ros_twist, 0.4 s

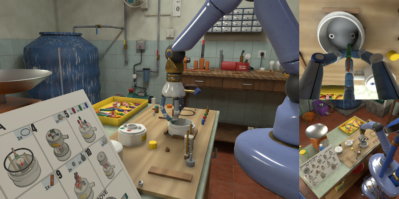R 471 84 82, 1 -1 -100, 19 98 -1, 12, tips 0 -15 145, 12 6 145, -12 7 146. Base. Camera 18 804 371, 60 -76 -25, -78 -62 1

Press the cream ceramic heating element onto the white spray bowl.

twist: {linear: {x: 0.000, y: 0.000, z: 0.000}, angular: {x: 0.00, y: 0.00, z: 0.00}}
gripper: {position: 0.030}
thumb: {thumb_x: 0.000, thumb_y: -0.019, thumb_z: 0.003}
index: {index_x: 0.019, index_y: 0.012, index_z: 0.003}
middle: {middle_x: -0.019, middle_y: 0.009, middle_z: 0.003}
cmd_vel: {linear: {x: 0.000, y: 0.000}, angular: {z: 0.000}}
